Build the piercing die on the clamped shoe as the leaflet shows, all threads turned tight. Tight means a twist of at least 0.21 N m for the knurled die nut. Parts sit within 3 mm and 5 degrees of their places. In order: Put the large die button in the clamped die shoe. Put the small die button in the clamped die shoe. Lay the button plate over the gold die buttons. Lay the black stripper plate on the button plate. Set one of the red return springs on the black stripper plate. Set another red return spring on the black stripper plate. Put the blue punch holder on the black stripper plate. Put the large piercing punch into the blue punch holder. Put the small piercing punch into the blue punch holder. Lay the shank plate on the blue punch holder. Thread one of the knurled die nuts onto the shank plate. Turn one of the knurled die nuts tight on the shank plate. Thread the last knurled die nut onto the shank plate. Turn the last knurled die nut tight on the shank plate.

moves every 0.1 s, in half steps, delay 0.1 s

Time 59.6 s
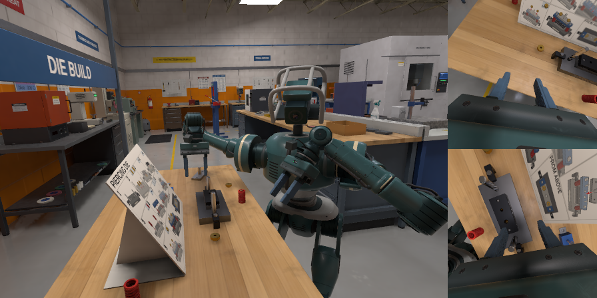C513 R467578480501595468400500497062e457564563 L537580416439577480469500595050e619578386

R453464524483508500500
R475480514492506501500
hold
R498500501
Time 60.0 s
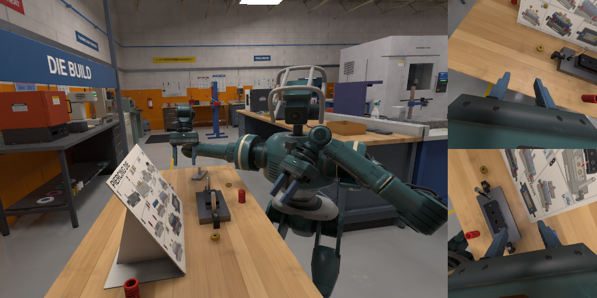C513 R459572484500591458400501501062e456573561 L537580416439577480469500595050e619579386

hold
hold
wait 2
L499498498
hold
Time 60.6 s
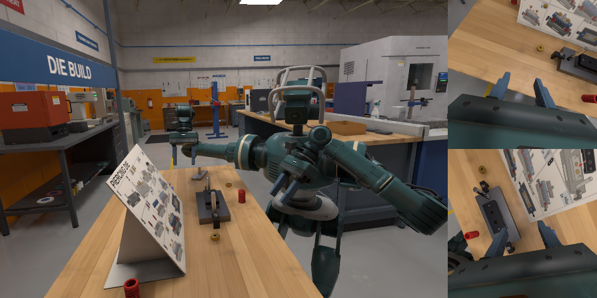C513 R459572484499591459400500501062e456573561 L537580416439577480469500595050e619579386

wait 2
B500501498
B500503490
B500507479
B500511467
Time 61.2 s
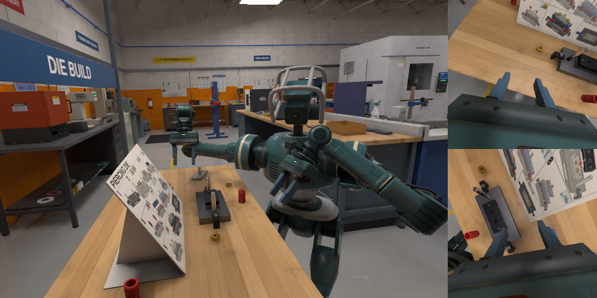C513 R459572486499591459400500503062e458573564 L536580416439577481471500596050e617578385

B500516457
B500519448
B500521439
B501523432
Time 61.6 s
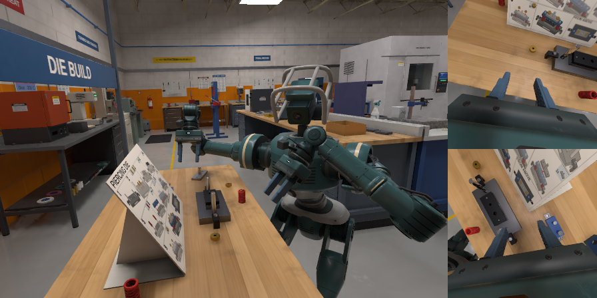C513 R463572498493591459401500516062e474573577 L530580418437577489484500599050e605578376

B501526425
B501527422
L500500500 B501528418
B501529417
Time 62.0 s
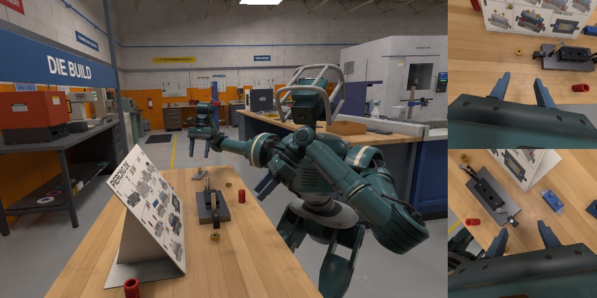C513 R473572517485591462407500537062e502573592 L521580425436577503506500600050e584578367

B501528419
B501528421
B501526425
R500500500500500500500 B501524430
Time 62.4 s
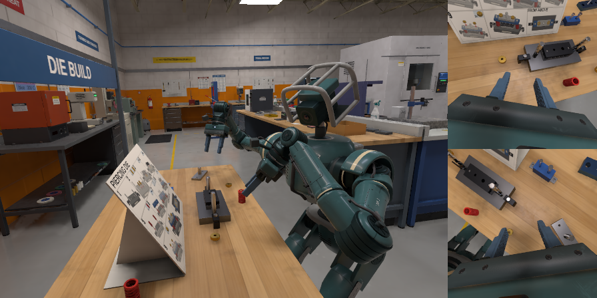C513 R489572534476591466419500558062e534573600 L514580434439577518529500596050e562578363

B501522436
B500519444
B500515455
B500512464
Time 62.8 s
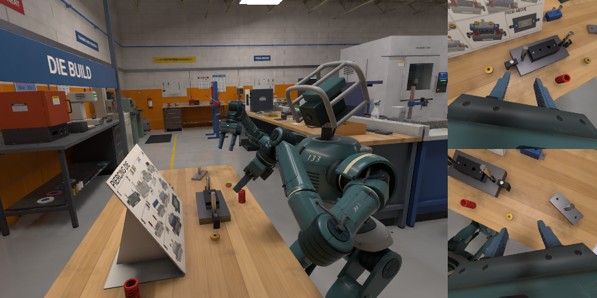C513 R503572545470591471430500572062e557573602 L509580441443577529545500589050e545578363

B500509475
B500505486
hold
hold
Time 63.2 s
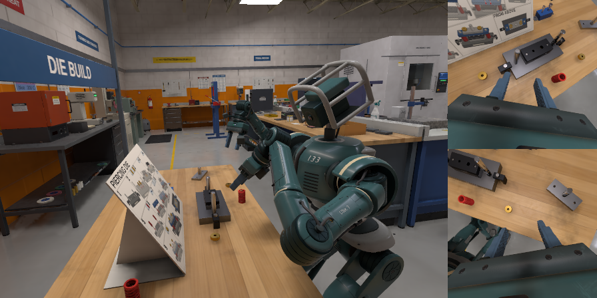C513 R508572548469591473435500576062e564573602 L508580444445577533551500586050e540578363

hold
R500500500
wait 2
L504506522500506500500
L509512548500512500500
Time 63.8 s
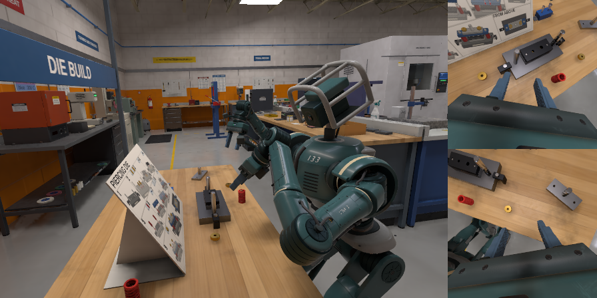C513 R508572548469591473435500576062e564573602 L508580444445577533551500586050e540579364

L514518578500518500500
L516522594500522500500
L519526606500524500500
L519528606502524499500
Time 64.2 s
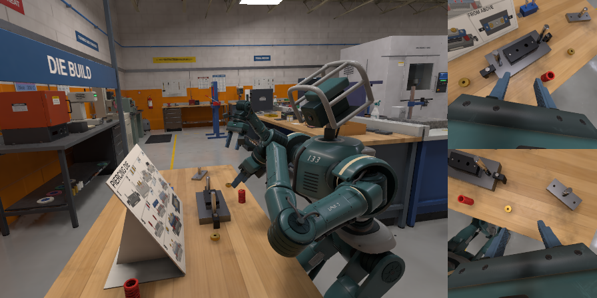C513 R508572548469591473435500576062e564573602 L511584461450577540562500578050e532580377

L518534600502524499500
L519540589500524500500
L514538559501518502500
L507532529503512501500
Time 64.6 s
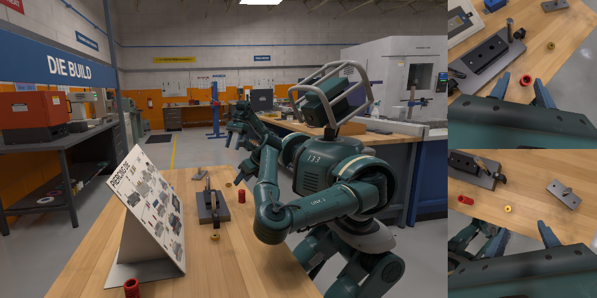C513 R508572548469591473435500576062e564573602 L515591481457577547575500567050e527583389

L501518508502506499500
L501506502
hold
hold
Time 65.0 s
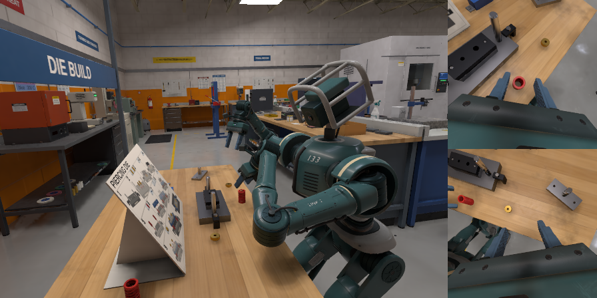C513 R508572548469591473435500576062e564573602 L515595484459577550577500564050e527585389

L496514500
L493528498
L493540498
L497542499
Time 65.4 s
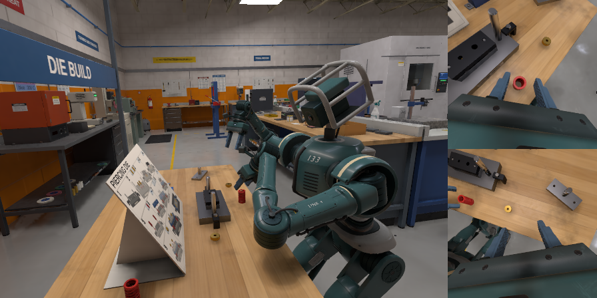C513 R508572548469591473435500576062e564573602 L514598483459577550577500564050e528588388

L500538500
L502528499
L500514500
L500504500
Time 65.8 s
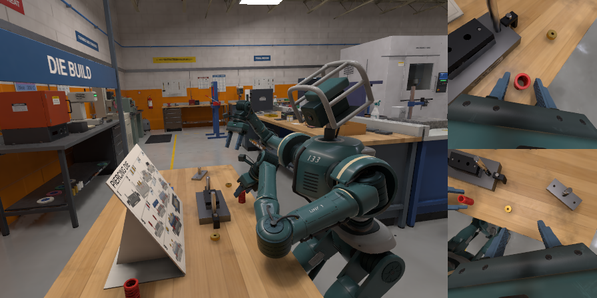C513 R508572548469591473435500576062e564573602 L514606483459577550577500564050e529592387

hold
hold
L500500500500500500460
L500500500500500500460
L500500500500500500460
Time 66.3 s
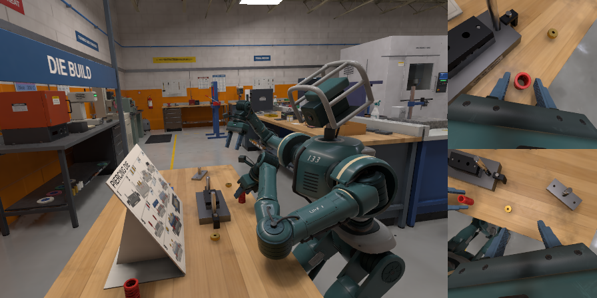C513 R508572548469591473435500576062e564573602 L514606483459576550577500564040e529592387

L500500500500500500460
hold
hold
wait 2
L498486501
